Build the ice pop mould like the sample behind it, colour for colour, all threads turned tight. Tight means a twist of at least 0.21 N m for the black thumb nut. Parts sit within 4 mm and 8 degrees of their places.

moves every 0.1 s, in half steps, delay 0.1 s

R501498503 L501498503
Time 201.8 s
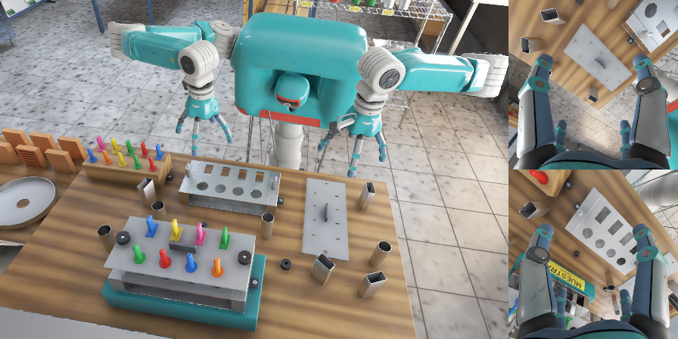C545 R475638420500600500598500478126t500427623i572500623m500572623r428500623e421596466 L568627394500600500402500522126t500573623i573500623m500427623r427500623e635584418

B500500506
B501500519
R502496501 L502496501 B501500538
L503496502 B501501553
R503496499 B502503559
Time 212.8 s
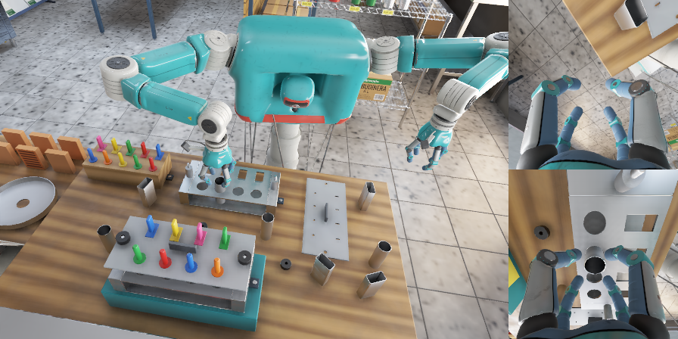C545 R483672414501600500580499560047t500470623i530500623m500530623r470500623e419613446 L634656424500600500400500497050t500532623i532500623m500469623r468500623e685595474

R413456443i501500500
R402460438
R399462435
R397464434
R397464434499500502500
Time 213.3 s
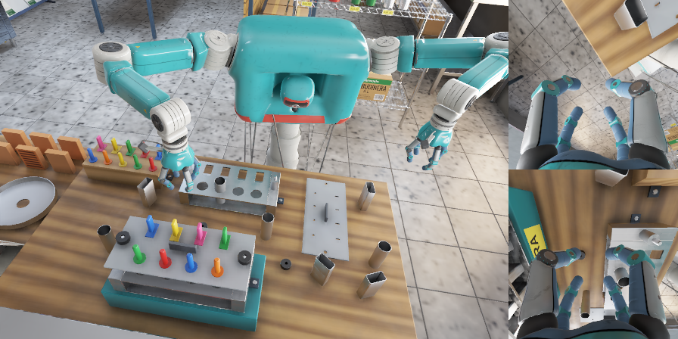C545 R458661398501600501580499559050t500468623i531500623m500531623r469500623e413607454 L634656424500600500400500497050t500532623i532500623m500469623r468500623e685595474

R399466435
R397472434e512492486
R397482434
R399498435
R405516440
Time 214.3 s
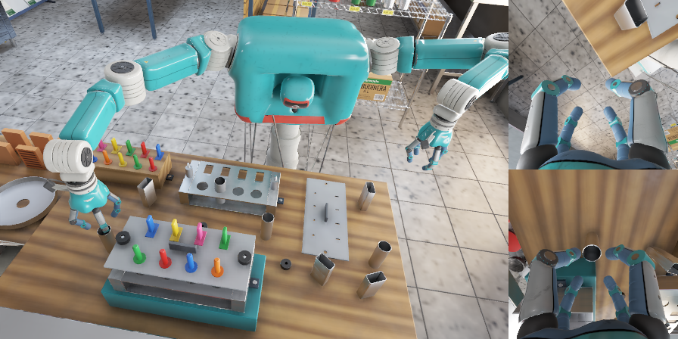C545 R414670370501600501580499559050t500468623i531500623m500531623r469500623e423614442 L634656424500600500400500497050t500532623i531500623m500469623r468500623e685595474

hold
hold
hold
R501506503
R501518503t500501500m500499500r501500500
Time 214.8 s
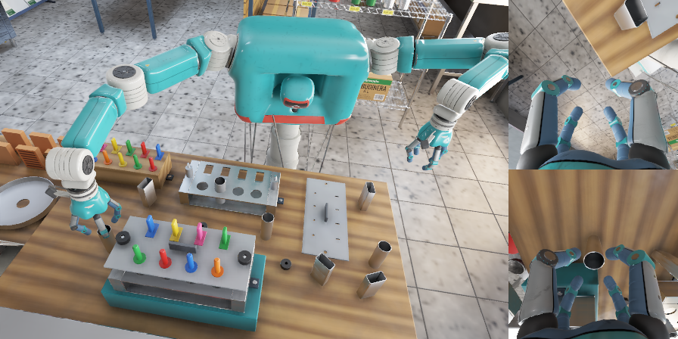C545 R413673369500600500581500559050t500468623i531500623m500531623r469500623e424616441 L634656424500600500400500497050t500532623i532500623m500469623r468500623e685595474

R501526503499498502500t500505499i494500499m500493498r507500498
R502528501t500503500i498500501m500496500r504500500
R501522503t500510500i490500500m500490500r510500500
R499514502t500507498i490500497m500490497r510500497
Rt500520491i472500486m500472486r528500486
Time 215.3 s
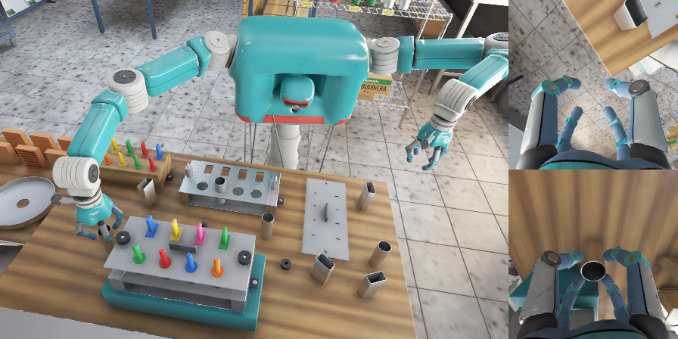C545 R413680370499600500580501560036t500476623i525500623m500524623r476500623e423620441 L634656424500600500400500497050t500532623i532500623m500469623r468500623e685595474

Rt500503501i497500501m500500501r503500501
Rt500510497i486500495m500486495r514500495
Rt500522487i470500481m500469480r530500480
Rt500529479i461500468m500460467r539500467
R502498501t500525483i465500474m500465473r535500473
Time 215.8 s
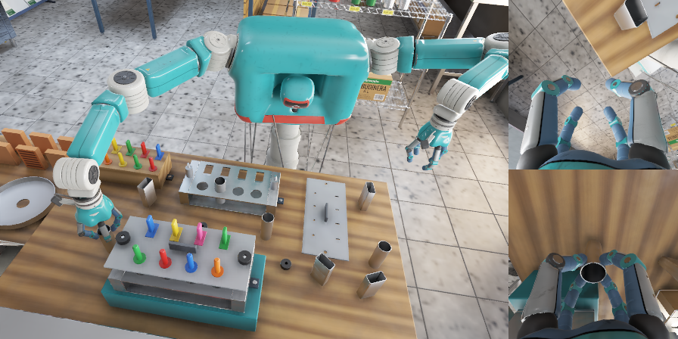C545 R413680369499600500580501560026t500480622i520500622m500520622r481500622e423620441 L634656424500600500400500497050t500532623i532500623m500469623r468500623e685595474

R502492501t500523486i468500478m500467477r532500478
R501470503
R501440503t500523485i467500477m500466476r533500476e494468505
R507414507e489454512
R518400517e484452516
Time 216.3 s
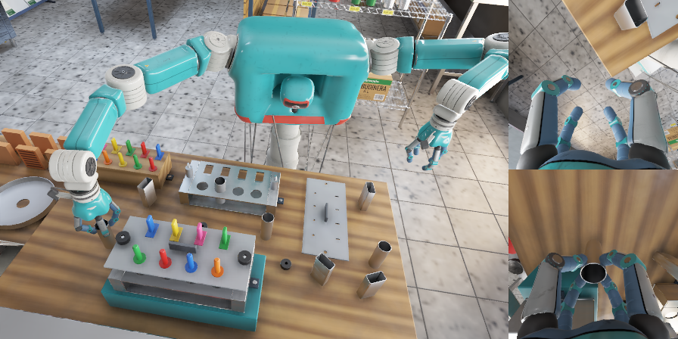C545 R413672370499600500580501560026t500480622i520500621m500520622r481500621e423617441 L634656424500600500400500497050t500532623i531500623m500469623r468500623e685595474

R530404528e477454526
R543422539t500525484i466500475m500465474r534500474e472460534
R560450553e466472542
R572474564i465500474m500464473r535500473e466480547
R582494571
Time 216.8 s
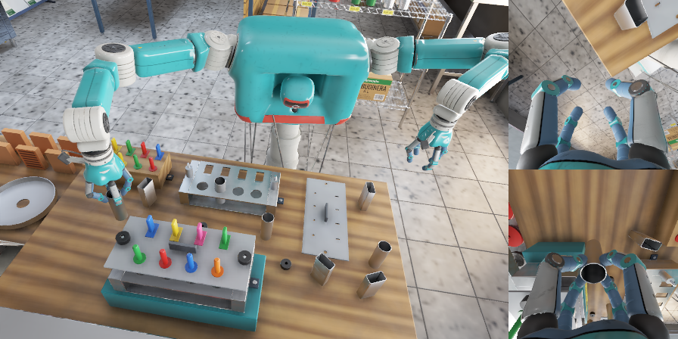C545 R425653380499600499580501559026t500480621i520500621m500520622r481500621e416606450 L634656424500600500400500497050t500532623i532500623m500469623r468500623e685595474

R587506574
R591510577
R591510577
R589512575
R589516575
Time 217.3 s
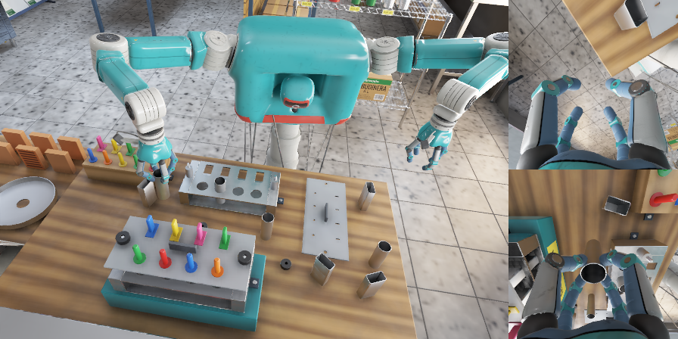C545 R449655399499600499580501559026t500480621i520500621m500520622r481500621e410603459 L634656424500600500400500497050t500532623i532500623m500469623r468500623e685595474

R582516571e502498497
R574518565e508500488
R560522551e507506486
R541526535
R521516519
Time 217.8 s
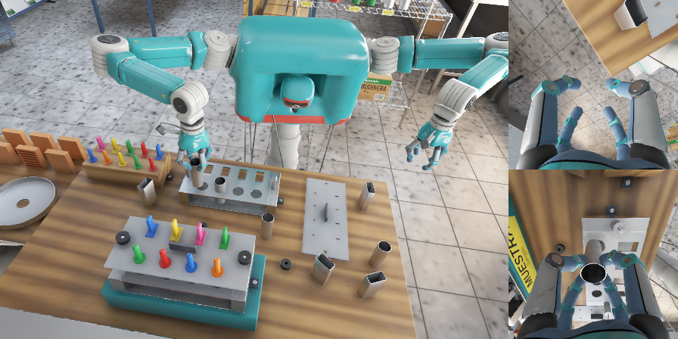C545 R469661416499600499580501560026t500480621i520500621m500520622r481500621e410604458 L634656424500600500400500497050t500532623i532500623m500469623r468500623e685595474

hold
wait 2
R500498500
hold
R502504501
R501510503
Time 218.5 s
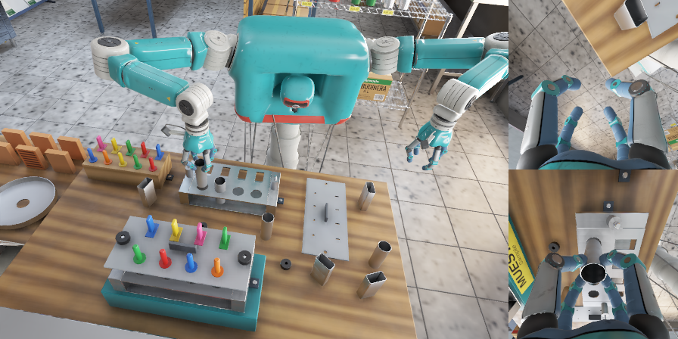C545 R471663417500600500580500559026t500480621i520500621m500520622r481500621e411605457 L634656424500600500400500497050t500532623i532500623m500469623r468500623e685595474

R499512502
R499510502
R502508501
R502506501
hold
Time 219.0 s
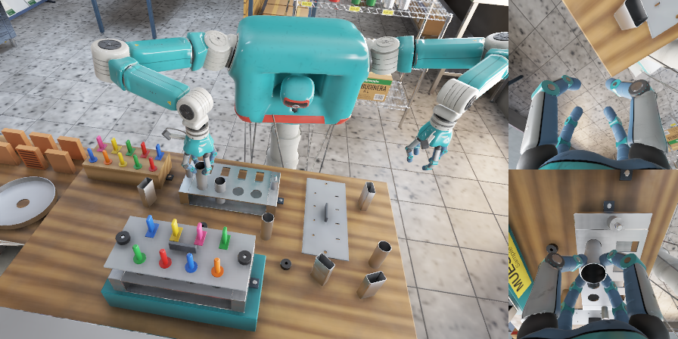C545 R471667417500600500580500560026t500480621i520500621m500520622r481500621e411606456 L634656424500600500400500497050t500532623i532500623m500469623r468500623e685595474

R499498502
hold
hold
R499516502
R499538502
R502550501
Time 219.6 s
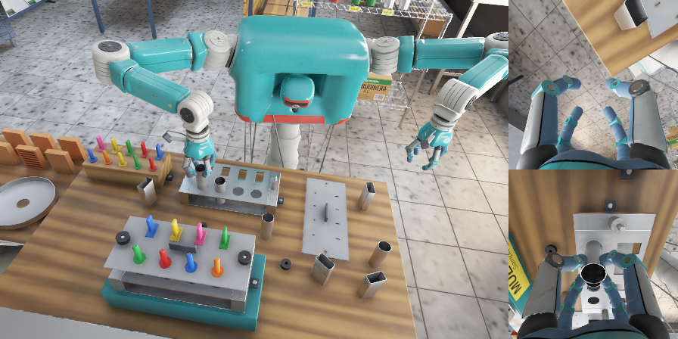C545 R471670417499600500580501560026t500480621i520500621m500520622r481500621e411607456 L634656424500600500400500497050t500532623i532500623m500469623r468500623e685595474

R502548501t500519489i472500483m500471482r528500482
R501534503t500507497i489500496m500489496r511500496
R499516502t500499500i501500500m500501500r499500500
Rt500498500i502500500m500502500r498500500
Rt500497500i503500500m500503500r497500500
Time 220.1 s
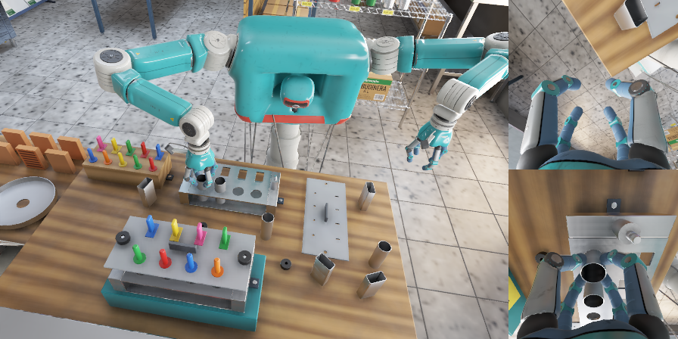C545 R471679417499600500580501559030t500478622i522500622m500521622r479500622e411613455 L634656424500600500400500497050t500532623i532500623m500469623r468500623e685595474

Rt500497500i503500500m500503500r497500500
hold
Rt500498500i502500500m500503500r497500500
Rt500498500i503500500m500504500r496500500
R500494500t500497501i503500501r496500501
R500474500m500503501
R499448502i502500501
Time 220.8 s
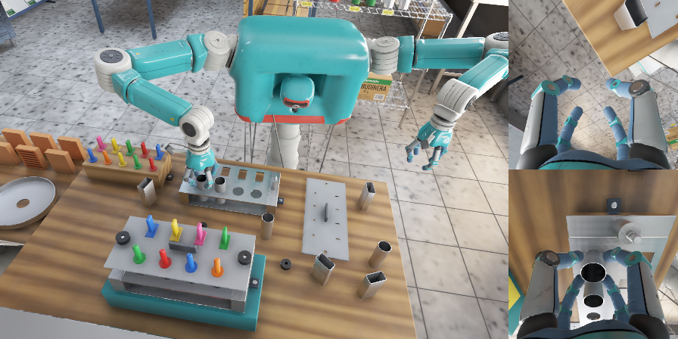C545 R471679417500600500580500560041t500473622i527500623m500527622r473500623e411613455 L634656424500600500400500497050t500532623i532500623m500469623r468500623e685595474

R501424503
R501414503t500499500r499500500
R499428502
R500450500
R500474500
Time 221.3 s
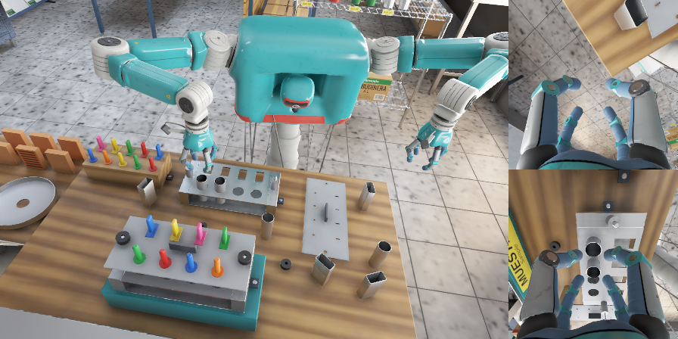C545 R471661417500600499580501560044t500471623i528500623m500529623r472500623e411605457 L634656424500600500400500497050t500532623i532500623m500469623r468500623e685595474

hold
hold
hold
B500500496
B500500485
B499500468
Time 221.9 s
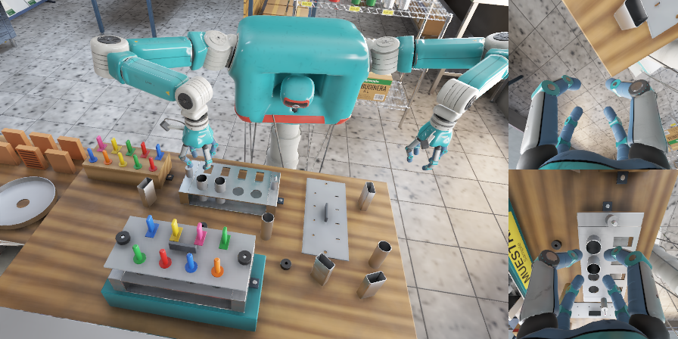C545 R471659417500600500580501559044t500471623i528500623m500529623r471500623e411604457 L634656424500600500400500497050t500532623i532500623m500469623r468500623e685595474

R498498503 L497498501 B498499453
R498498503 B498498442
R499498502 B498496434
R499498502500502500500 L498498499 B498495429
B498493431
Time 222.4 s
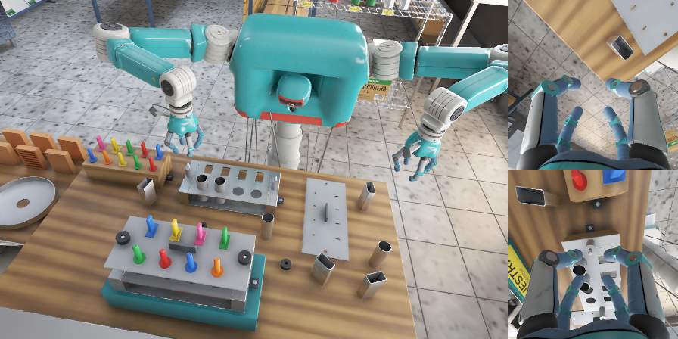C545 R457659432500600500589500545044t500471623i528500623m500529623r471500623e405604482 L619656410500600500401500514050t500532623i531500623m500469623r468500623e678595451

B498491437
B498489445
B499487457
L502498501 B499485473
R499498497
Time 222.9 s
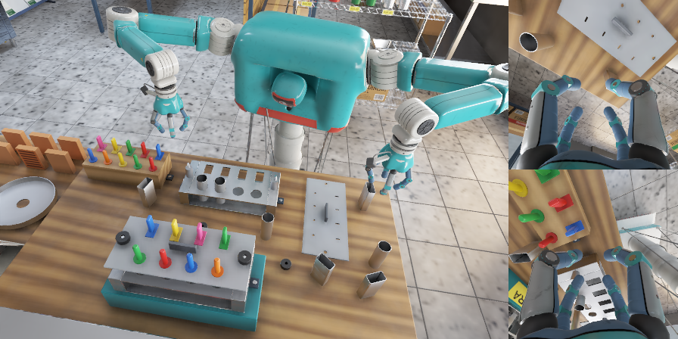C545 R444659453500600500597501524044t500471623i528500623m500529623r471500623e404604512 L598656398500600500406500535050t500532623i532500623m500469623r468500623e664595425

R504496498500498500500 L505496503
R503496502
hold
hold
hold
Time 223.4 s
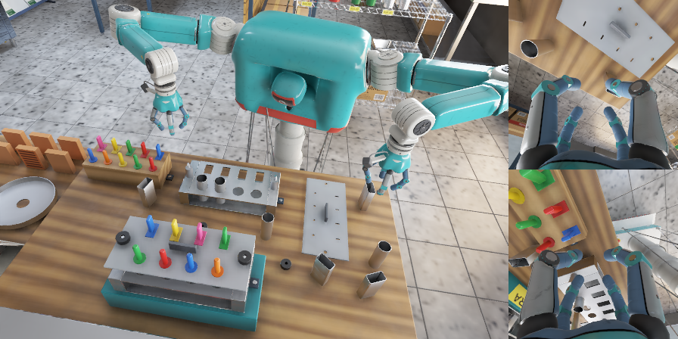C545 R444659455500600500597500524044t500471623i528500623m500529623r471500623e404604515 L597656398500600500407500536050t500532623i532500623m500469623r468500623e663595424

L502498501
hold
L499498502
hold
R497498493t500495500i505500500m500505500r495500500 L502498501 B500500500
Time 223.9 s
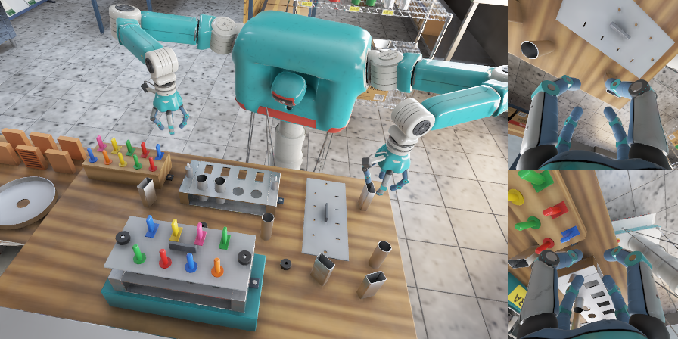C545 R444659455500600500597500523044t500471623i528500623m500529623r471500623e404604515 L597656397500600500407500536050t500532623i532500623m500469623r468500623e663595424

R492496470500496500500
R483494447500494500500
R474504414500494500500 L503498499
R467516395500492500500i501500500
R468518391500492500500
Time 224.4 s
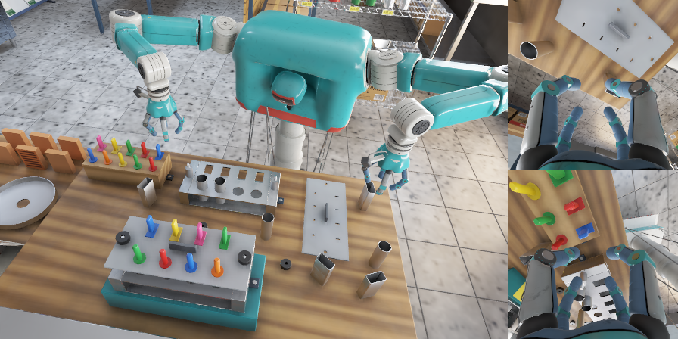C545 R440659444500600500597500526053t500466623i533500623m500533623r467500623e406607508 L596656397500600500407500537050t500532623i532500623m500469623r468500623e663595424

R467522393499494502500 L504496505
R470530399499494502500
R473536416497494501500e536520437 L499498502
R479542442497494501500
R487538467497494501500 L499496502
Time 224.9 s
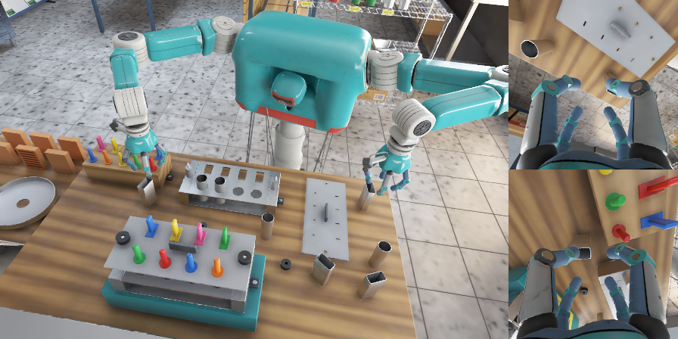C545 R431667416500600501595499532054t500466623i533500623m500534623r466500623e415614486 L597656397500600500407500536050t500532623i532500623m500469623r468500623e663594424

R493524488
L497496501
hold
hold
R499506502 L502498501
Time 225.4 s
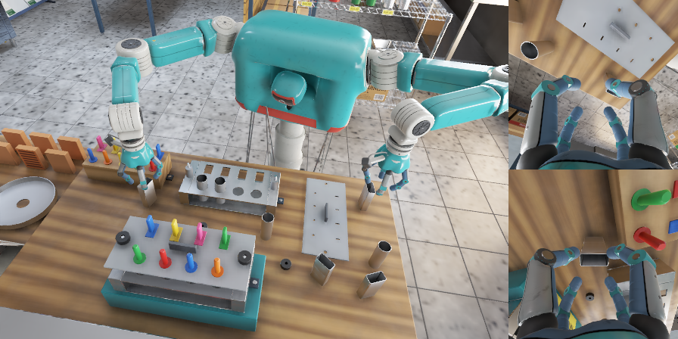C545 R429673411500600500594500535054t500466623i533500623m500534623r466500623e417617482 L596656397500600500407500536050t500532623i532500623m500469623r468500623e663594424

R498518503i499500500m500499500
R499526504t500505499i492500498m500492498r508500498
R501528503t500503500i496500500m500496500r503500500
R502522501t500510500i493500500m500493500r510500500
R502514501502502501500i497500501m500496501r503500501
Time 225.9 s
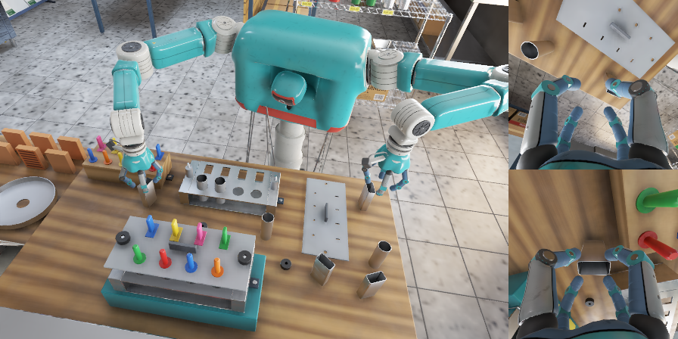C545 R429678411500600500594500535046t500469622i529500622m500529622r471500622e417619483 L597656397500600500407500536050t500532623i532500623m500469623r468500623e663594424

Rt500504500i496500500m500495500r504500500
R501500503500500500500m500498499
Rt500512494i481500491m500481491r520500491
Rt500524487i467500479m500467479r534500479
Rt500528482i462500472m500462472r538500472
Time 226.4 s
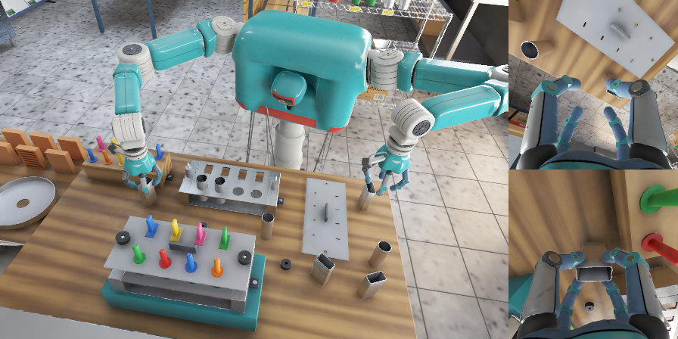C545 R429681412500600500594500535034t500476622i524500622m500523622r476500622e418621482 L597656397500600500407500536050t500532623i532500623m500469623r468500623e663594424

Rt500527484i463500474m500464474r537500474
R502490501t500526484
R503464502500498500500i463500473m500463473r537500473
R510434507500494500500
R524406514500492500500
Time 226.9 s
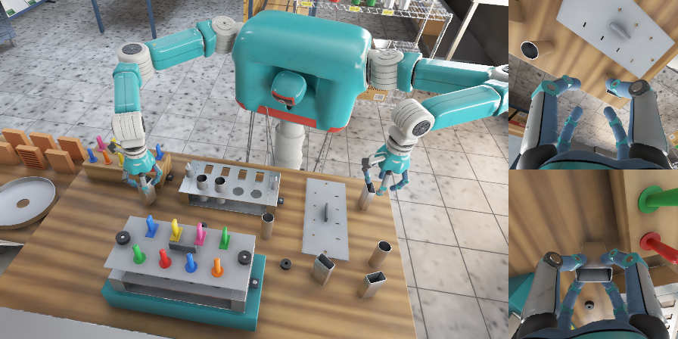C545 R429678412500600500594500535030t500479621i522500621m500522621r478500622e417619482 L597656397500600500407500536050t500532623i532500623m500469623r468500623e663594424

R542392524500490500500e493444510
R561392532500488500500i464500475m500464474r537500474
R575404542500488500500
R590424549500490500500
R600446556500490500500
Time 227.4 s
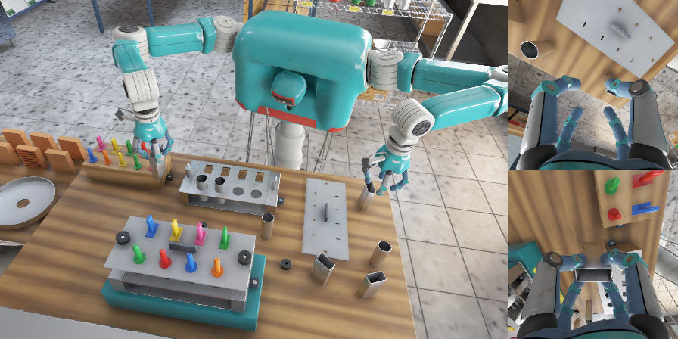C545 R442652418500600500590500544030t500479621i522500621m500522621r478500622e416606485 L597656397500600500407500536050t500532623i532500623m500469623r468500623e663595424

R604476557500488500500
R601506555501488498500e509498487
R580542545501490498500t500525485r536500474e512514482
R556564531501490498500e509528484
R534570518501490498500
